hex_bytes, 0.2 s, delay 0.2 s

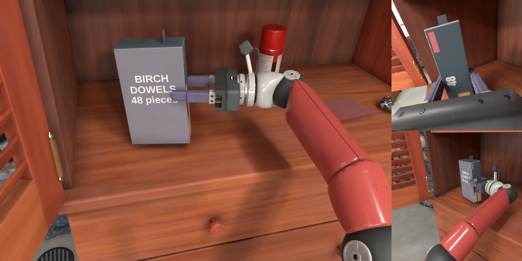R -19 316 630, -100 5 5, 5 0 100, 55. Camera 454, 2 56 83, 100 -4 0

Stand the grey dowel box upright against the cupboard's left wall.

86E7B690363D79983F94D
